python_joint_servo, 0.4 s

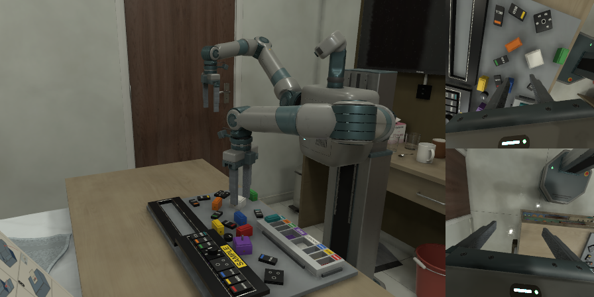R joints 11 125 -3 117 124 -83 20, 384 -502 255, 0 0 -100, 0 100 0, 128. L joints 104 39 -102 112 -81 83 10, 552 173 80, -1 0 -100, -88 -47 1, 56. Torso joints 582. Base. Camera 1018 1086 545, -39 -88 -28, -92 40 1
right.servo_j([0.192, 2.174, -0.059, 2.046, 2.171, -1.442, 0.358])
right.gripper.move(0.128)
left.servo_j([1.821, 0.674, -1.787, 1.959, -1.406, 1.443, 0.171])
left.gripper.move(0.056)
torso.move(0.582)
base.move(0.000, 0.000, 0.000)

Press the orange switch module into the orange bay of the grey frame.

right.servo_j([0.196, 2.175, -0.059, 2.047, 2.174, -1.444, 0.358])
left.servo_j([1.791, 0.461, -1.797, 1.750, -1.396, 1.407, 0.514])
torso.move(0.581)
